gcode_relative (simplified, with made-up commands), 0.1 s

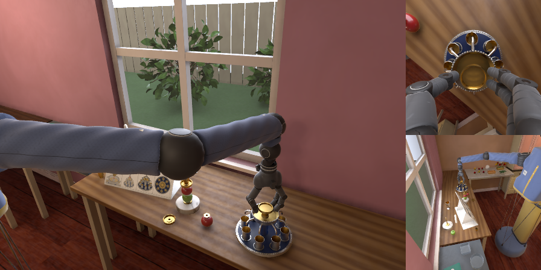R 768 -816 153, -1 -1 -100, 72 -70 0, 61, tips 0 -43 177, 15 39 178, -15 41 178. Base. Camera -63 -1069 898, 75 49 -44, 53 -85 -4

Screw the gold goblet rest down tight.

G91 G1 X0.6 Y-0.4 Z0.5 A0.0 B0.3 C10.6 S61.6
